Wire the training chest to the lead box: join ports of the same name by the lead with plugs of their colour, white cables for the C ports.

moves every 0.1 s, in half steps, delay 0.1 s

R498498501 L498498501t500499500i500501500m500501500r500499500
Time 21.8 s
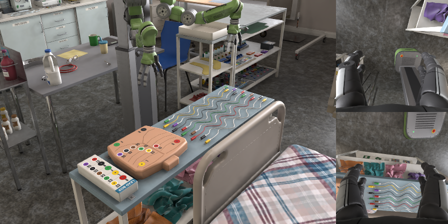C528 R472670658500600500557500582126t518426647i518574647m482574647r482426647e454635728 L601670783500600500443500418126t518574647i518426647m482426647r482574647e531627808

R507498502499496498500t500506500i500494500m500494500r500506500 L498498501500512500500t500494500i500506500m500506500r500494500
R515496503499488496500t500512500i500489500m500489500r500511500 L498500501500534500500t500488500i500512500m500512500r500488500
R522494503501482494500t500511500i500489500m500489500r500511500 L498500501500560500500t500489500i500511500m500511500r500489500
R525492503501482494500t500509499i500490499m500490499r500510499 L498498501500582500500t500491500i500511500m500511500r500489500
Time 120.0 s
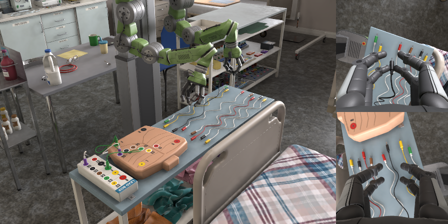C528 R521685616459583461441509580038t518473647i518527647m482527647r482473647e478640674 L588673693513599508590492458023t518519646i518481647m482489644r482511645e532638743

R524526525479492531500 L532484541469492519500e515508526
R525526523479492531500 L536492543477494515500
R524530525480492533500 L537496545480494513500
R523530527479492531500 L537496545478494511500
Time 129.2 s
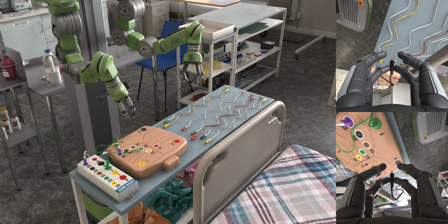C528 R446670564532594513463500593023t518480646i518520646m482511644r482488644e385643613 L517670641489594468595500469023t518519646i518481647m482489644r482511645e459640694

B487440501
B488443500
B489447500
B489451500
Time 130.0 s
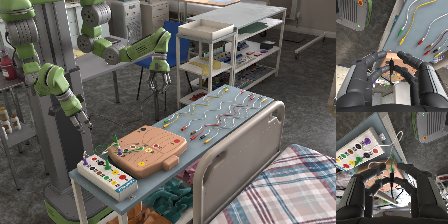C528 R408670538532594513462500593023t518480646i518520646m482511644r482488644e349643588 L479669615489594468595500469023t518519646i518481647m482489644r482511645e423640670

B495479500
B497485501
B499492501
hold
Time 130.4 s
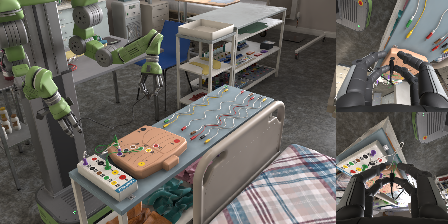C528 R402670534532594513462500593023t518480646i518520646m482511644r482488644e343643584 L473670611489594468595500469023t518519646i518481647m482489644r482511645e417640666

hold
hold
hold
hold
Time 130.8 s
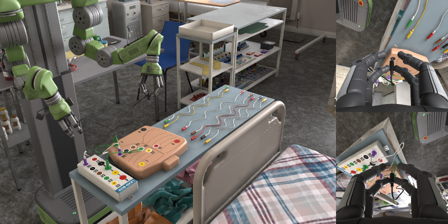C528 R402670534531594513462500593023t518480646i518520646m482511644r482488644e343643584 L473670611489594468595500469023t518519646i518481647m482489644r482511645e417640666

hold
hold
hold
hold
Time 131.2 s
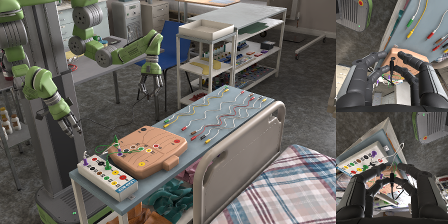C528 R402670534532594513462500593023t518480646i518520646m482511644r482488644e343643584 L473670611489594468595500469023t518519646i518481647m482489644r482511645e417640666

R524502492500508500500 L477500477
R546506478500516500500 L456502448
R558510458500514500500 L445504428
R563516444502508499500 L449508420499500498500
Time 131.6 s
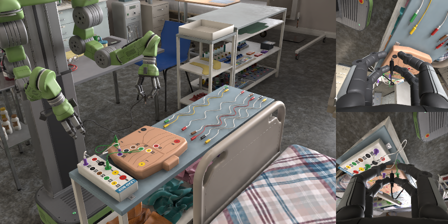C528 R408671530532594511469500595023t518480646i518520646m482511644r482488644e349645578 L467670603489594468595500469023t518519646i518481647m482489644r482511645e415642663

R560532444 L486522423
R552546453499504498500 L523538432497500500500
R534552472 L530554457
R514550489 L516564485
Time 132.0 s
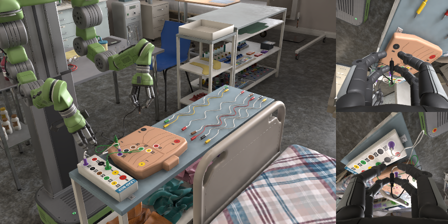C528 R420678519532594511471498596023t518480646i518520646m482511644r482488644e356645570 L464675588490594468595500469023t518519646i518481647m482489644r482511645e418644657

R501536502 L504552502
R498522504 L499532506
R497516502 L498520504
R498512501 L500512503
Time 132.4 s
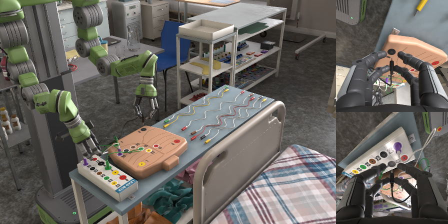C528 R422687518533594510472499596023t518480646i518520646m482511644r482488644e356649570 L467686586490594467595500469023t518519646i518481647m482489644r482511645e418649657

R500506500 L500508500
R500504500 L500504500
hold
hold
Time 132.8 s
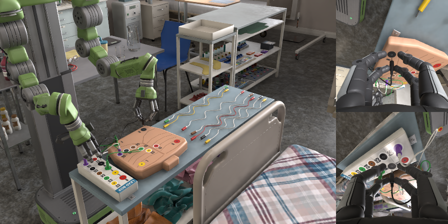C528 R422689518533594510472499596023t518480646i518520646m482511644r482488644e356650570 L467689586490594467595499469023t518519646i518481647m482489644r482511645e418650657

hold
hold
R497506502 L498508501
R497514502497502500500 L498516501498500501500
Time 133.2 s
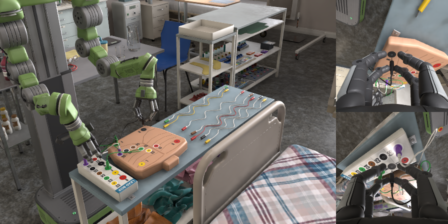C528 R422689518533594510472499596023t518480646i518520646m482511644r482488644e356650570 L467689586490594467595499469023t518519646i518481647m482489644r482511645e418650657

R498514501 L498516501
R500512503 L498512504
R498510501 L500510503
R497510502 L498510501
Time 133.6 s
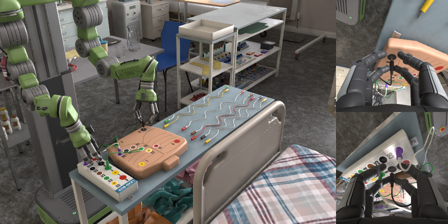C528 R422692518533594509473500596023t518480646i518520646m482511644r482488644e355652572 L467692586489593466595500469023t518519646i518481647m482489644r482511645e417652658

R498508501500500503500 L498508501502500499500
R498508501499500506500 L497508502506500498500
R500508503499500508500 L497510502510500497500
R500508503497500510500 L498510501512500496500
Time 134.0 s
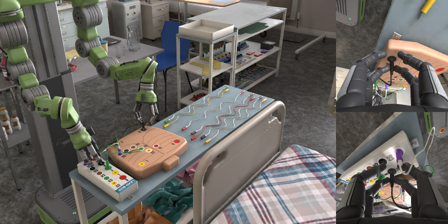C528 R421694518531595509473500596023t518480646i518520646m482511644r482489644e355651571 L466694586490594467595499469023t518519646i518481647m482489644r482511644e417652658

R498508501498500507500 L500508500509500498500
R498508501 L498508501504500499500
R498504501500500503500
hold
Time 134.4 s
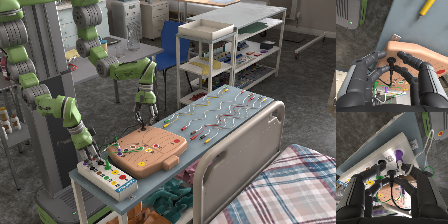C528 R421695518528596507473500596023t518480646i518520646m482510644r482488644e356651571 L467694586492596472595499469023t518519646i518481647m482489644r482511644e418651656

L500506503503500500500
hold
hold
R498500501t500502500i500498500m500505502r500495502 L498502501t500498500i500503500m500495502r500505502
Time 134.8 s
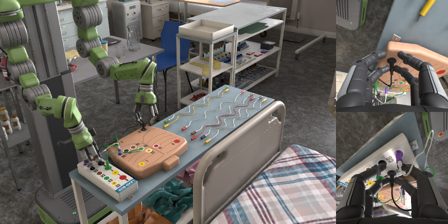C528 R421695518527596507473500596023t518480646i518520646m482510644r482488644e357651571 L467694586492596473595499469023t518519646i518481647m482489644r482511644e418651656

R498498501i500496499m500501501r500499501 L498498501t500497499i500505499m500500501r500500501
R498498501t500510497i500484494m500488496r500512496 L498498501t500491497i500513495m500509497r500491497
Rt500519492i500472487m500474487r500526487 Lt500486494i500521491m500520491r500480491
Rt500520491i500472486m500471485r500529485 Lt500501501i500497501m500495501r500505501
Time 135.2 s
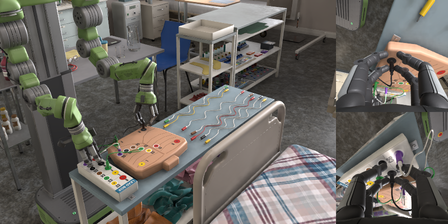C528 R421695518526596507473500596014t518484645i518514645m482511645r482488645e357651571 L467694586492596473595500469013t518515645i518486645m482488645r482512645e418651656

R498494501t500492504i500513506m500507502r500494502 L497494502m500494502r500507502
R501488502498500507500i500518508m500509503r500493503 L498490501506500498500i500489505m500493502r500507502
R504482502497500512500i500520507m500510502r500492502 L497486500512500496500m500497501r500504501
R504482502497500512500i500509503m500505501r500496501 L498484497513500497500r500500501
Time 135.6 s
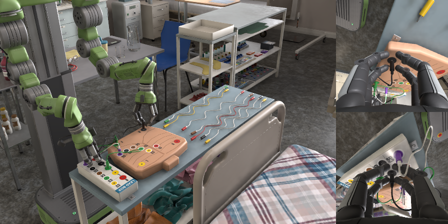C528 R421694518524597507473500596010t518487646i518512646m482514646r482485646e357650571 L467693586492597475595499469015t518515646i518485646m482483647r482517647e418650655

R502486503496500511500i500499500m500500499r500500499 L499486498512500499500m500501500r500499500
R502490503i500495499r500502500 L499490498506500498500
R500494503500500503500m500498500 L498496501
Ri500498499r500501500
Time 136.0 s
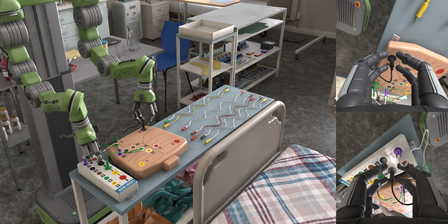C528 R422691518517598504473500596019t518483647i518519648m482518646r482483647e360647571 L467691585494598483595500469017t518516646i518484647m482483647r482517647e419648652

hold
R498500501
hold
Lt500503501i500497500m500509500r500491500
Lt500503500m500518492r500482492
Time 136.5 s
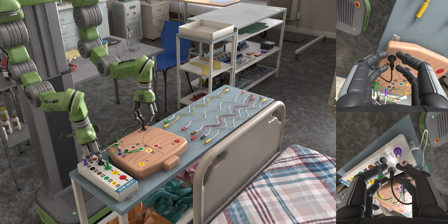C528 R422691518517599505473500596017t518483647i518517647m482517647r482484647e361647570 L466691585494598483595500469017t518516646i518484647m482484647r482517647e419648652

Lt500503500m500518492r500482492
Lm500518491r500482491
Lm500517491r500483491
hold
Lm500517491r500483491
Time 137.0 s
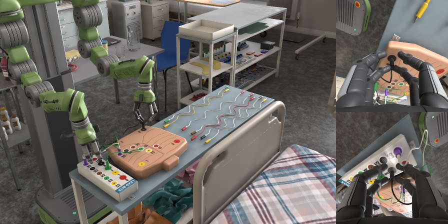C528 R422691518517599505473500596017t518483647i518517647m482517647r482484647e361647570 L466691585494598483595500469023t518520647i518481647m482491644r482509645e419648652

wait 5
L500496503
hold
L498496501500500500500
hold
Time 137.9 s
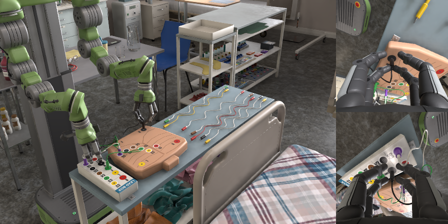C528 R422691518517599505473500596017t518483647i518517647m482517647r482484647e361647570 L467691586494598483595500469023t518520647i518481647m482492644r482509645e419648652

hold
Rt500497500i500503500m500491500r500508500
Rm500482492r500518492
Rm500482492r500518492
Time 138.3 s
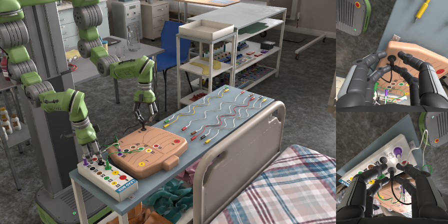C528 R422691518517599505473500596020t518482647i518518647m482512647r482487647e361647570 L466691585494598483595500469023t518520647i518481647m482492644r482509645e419647652

Rm500482491r500518491
Rm500483491r500517491
hold
Rr500517491
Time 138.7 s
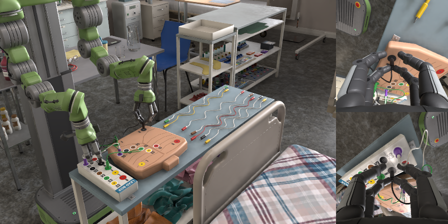C528 R422691518516599505473500596023t518480647i518520647m482508645r482491644e361647570 L466691585494598483595500469023t518520647i518481647m482492644r482509645e419647652

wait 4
R497496502
hold
hold
R498498501 L500500503500500500500
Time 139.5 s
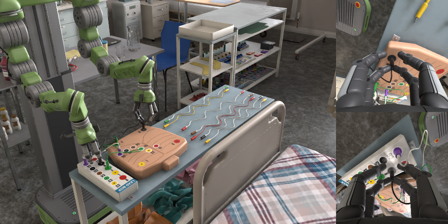C528 R422691518516599505473500596023t518480647i518520647m482508645r482491644e361647570 L466691585494598483595500469023t518520647i518481647m482492644r482509645e419647652

R498500501 L498502504
R498506501 L498508504
R497512502 L498512504
R497516502 L498518504
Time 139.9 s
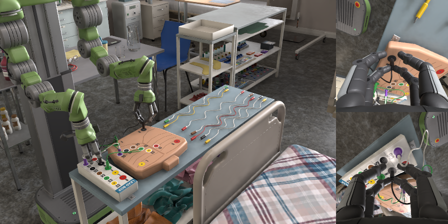C528 R422691518517598504473501596023t518480647i518520647m482508644r482492644e361647570 L466691586495598483595500469023t518520647i518481647m482492644r482509644e419648652

R497522502 L498524504503500500500
R497526502r500514494 L498526504m500514494
R497530502 L498530501r500486494
R497530502m500487494r500514494 L500526503
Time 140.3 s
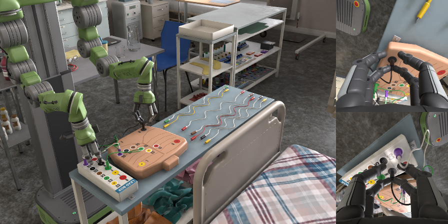C528 R422692518519598504473501596023t518480647i518520647m482508643r482491643e360648570 L466693585495598482595499469023t518520647i518481647m482492643r482509644e419649652

R495530504 L499524506
hold
Rr500509497
hold
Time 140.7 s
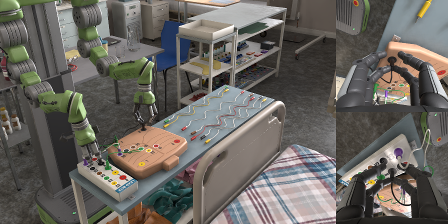C528 R422692518519598504473501596023t518480647i518520647m482509643r482491643e360648570 L466693585495598481595499469023t518520647i518481647m482492643r482509644e419649652

hold
R497534502
R497540502
R495540504
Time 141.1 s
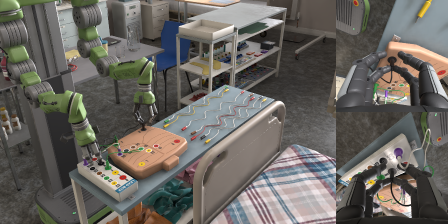C528 R422693518519598504473501596023t518480647i518520647m482508642r482490642e360648570 L466693585495598481595499469023t518520647i518481647m482492643r482509644e419649652

R494536502
hold
hold
R496514501t500503499i500496499m500505504r500495504 L500508503t500499500i500502499m500495503r500504502
R498496501t500507498i500490497m500500502r500500502 L500496503t500495498i500508497m500500501r500498500
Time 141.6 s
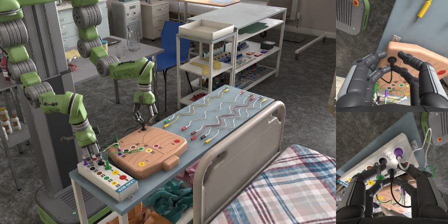C528 R422693518519598504473501596022t518481647i518519647m482508643r482490643e360648570 L466693586495598482595500469023t518520647i518481647m482492644r482510644e419649652

R500494500r500501501 L500494500t500494498i500509497m500502500r500496499
R498494501t500500501i500501501m500508503r500495503 L498496501i500507498m500504499
Rm500509503r500493503 Lt500501502i500497502m500493502r500507502
R495494504m500509502r500495502 L496494505t500502502m500492502r500509502
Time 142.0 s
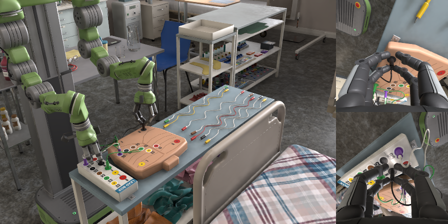C528 R422692518517598505473500596014t518484646i518515646m482515646r482485647e361647570 L467692585494599484595500469010t518515645i518488645m482489645r482511645e419648652

R493480500t500499500m500503500 L500478510i500495502m500492502r500509502
R486466498m500499500 L505460516m500497501r500503501
R478450497499498498500 L510446530498500501500m500501500r500499500
R466440498500498497500 L516440543m500501500
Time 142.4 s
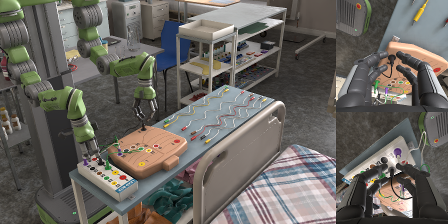C528 R420686517517598504472501596017t518484646i518516647m482517647r482483647e360645570 L468684589494598483595500469017t518516647i518484646m482482647r482518647e420644653

R448442502502498496500 L522446559494500502500
R435452504502494493500 L530458573491502502500
R426466506506492491500 L535470579490500503500
R420476508506492491500 L538478579491500504500
